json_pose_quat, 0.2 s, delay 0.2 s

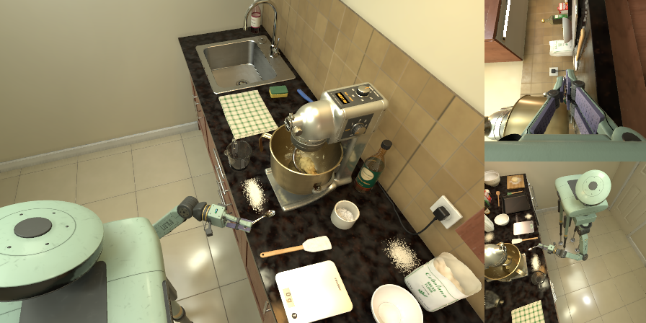R 261 -472 46, -60 -80 4, 2 -6 -100, 2. Camera -204 -303 1037, 60 -19 -78, -30 -95 0
{"arm": {"position": [0.261, -0.472, 0.046], "rotation": [0.207, -0.237, -0.652, 0.690], "gripper": 0.002}}

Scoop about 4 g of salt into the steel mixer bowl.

{"arm": {"position": [0.225, -0.550, 0.102], "rotation": [0.256, -0.189, -0.718, 0.619], "gripper": 0.000}}
